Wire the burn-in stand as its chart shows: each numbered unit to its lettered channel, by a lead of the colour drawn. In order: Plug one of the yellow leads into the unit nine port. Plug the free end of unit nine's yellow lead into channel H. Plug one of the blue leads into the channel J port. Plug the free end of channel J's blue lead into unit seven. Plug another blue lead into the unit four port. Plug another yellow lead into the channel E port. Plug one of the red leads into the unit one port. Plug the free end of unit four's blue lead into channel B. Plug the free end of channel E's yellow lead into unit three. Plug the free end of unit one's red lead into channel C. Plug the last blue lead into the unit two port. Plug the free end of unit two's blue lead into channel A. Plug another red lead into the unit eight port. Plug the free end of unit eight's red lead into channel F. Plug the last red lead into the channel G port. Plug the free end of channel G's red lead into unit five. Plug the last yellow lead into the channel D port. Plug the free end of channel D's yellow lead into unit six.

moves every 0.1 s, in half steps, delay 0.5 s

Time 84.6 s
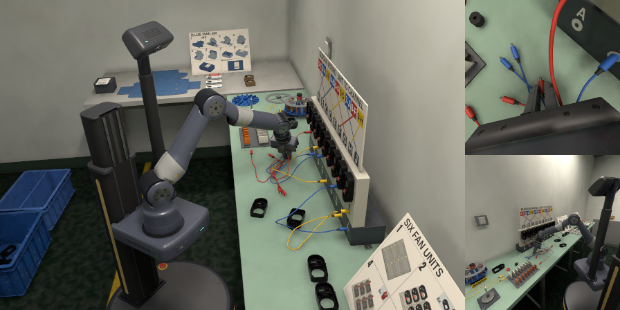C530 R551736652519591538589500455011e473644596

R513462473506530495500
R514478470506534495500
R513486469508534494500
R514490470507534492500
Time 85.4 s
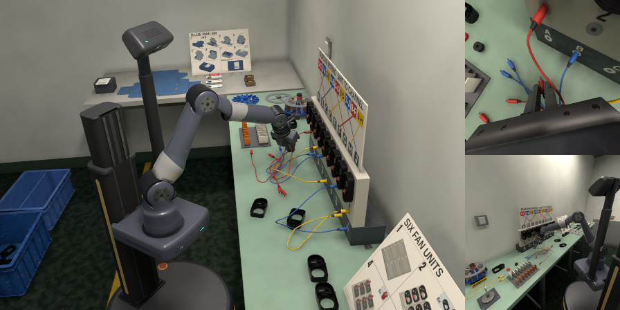C530 R554724646532588536575500434011e467638591

R514492466503534492500
R512494467503534492500
R512494467503534492500
R513494464502536490500
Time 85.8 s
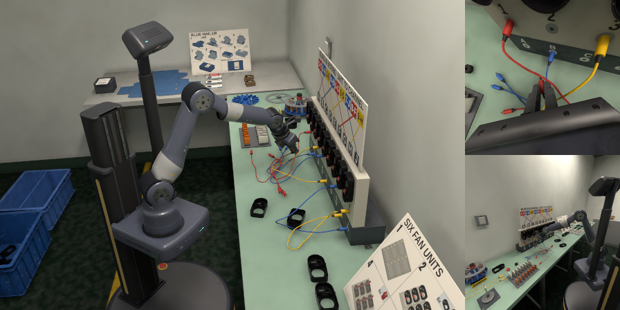C530 R557723640545584530555500417011e464635589

R515496463502536490500
R517502467502532490500
R528518475501524493500
R540530486500514496500
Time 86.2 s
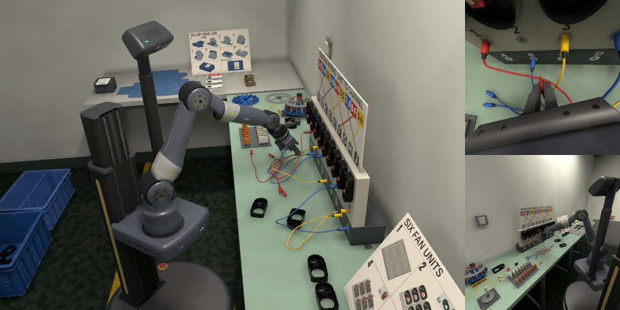C530 R560721632557580519532500405011e461634588

R534530492500508500500
R522522495
R513512498
R506506499
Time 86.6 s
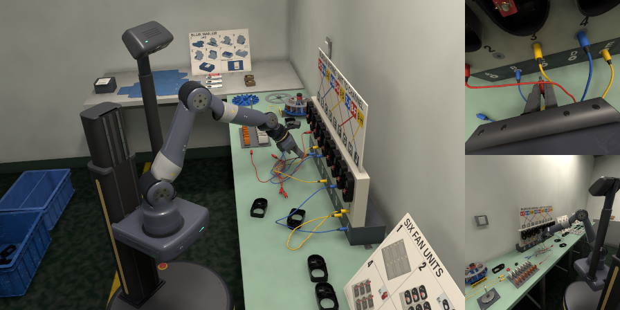C530 R564722625565576505508500400011e461634589

hold
R501502497
hold
hold
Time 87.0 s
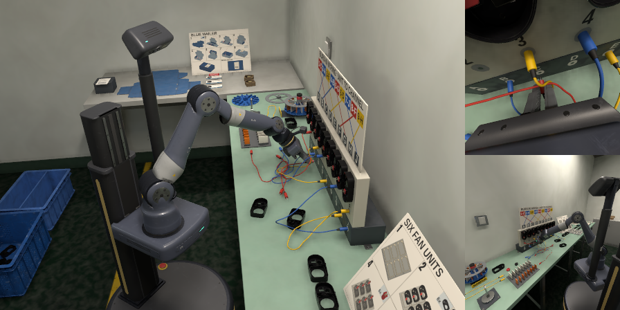C530 R571727624566575502503500400011e468639592

hold
R498500496500500504500
R498500496500500509500
R500502496501498511500
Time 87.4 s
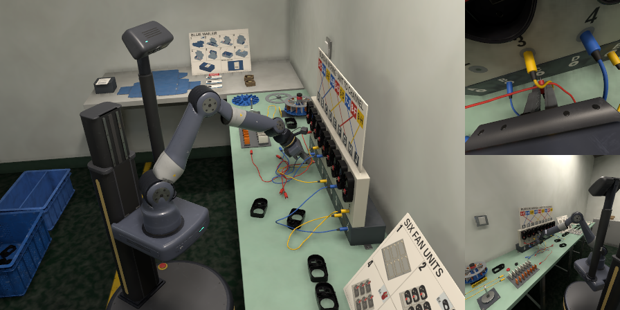C530 R572728624566575502503500400011e469639592

R500502496501498511500
R503500496499500507500
R506500499
R509500500
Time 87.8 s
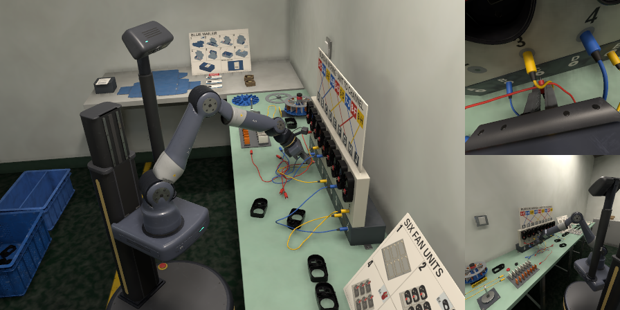C530 R572728624564576502503500400011e469640592

R511500499
R513500498
R517500498
R520500499
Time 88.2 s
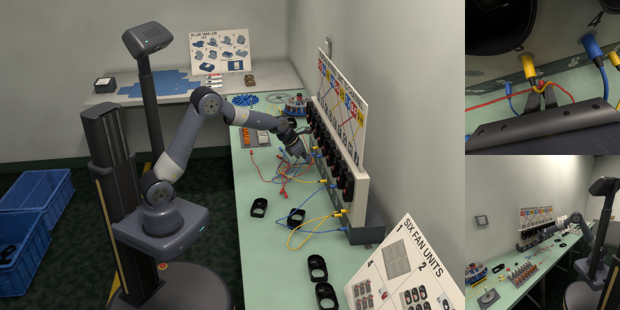C530 R572728624560580502504500400011e470640592

R521500498
hold
hold
hold
